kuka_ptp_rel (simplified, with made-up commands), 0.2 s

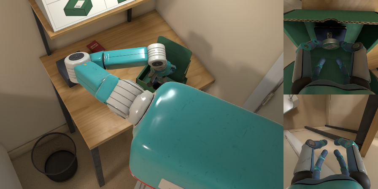R joints 0 28 -47 111 31 -43 28, 306 -56 782, 35 65 -67, 85 9 52, 28, tips 0 -21 123, 21 0 123, 0 21 123, -21 0 123. L joints 23 59 -35 134 50 -86 12, 366 263 937, 31 -13 -94, -59 75 -30, 53, tips 0 36 123, 36 0 123, 0 -31 122, -31 0 122. Torso joints 524. Base. Camera -366 101 2031, 47 16 -87, 42 -91 6

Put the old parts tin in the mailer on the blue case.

L: PTP_REL {A1 -1.23, A2 -0.46, A3 -1.31, A4 -0.04, A5 -4.25, A6 1.63, A7 -0.13}
L: GRIP(38.2)
L: SET_index({index_x 1.1, index_y 0.0, index_z 0.5})
L: SET_middle({middle_x 0.0, middle_y -0.3, middle_z 1.1})
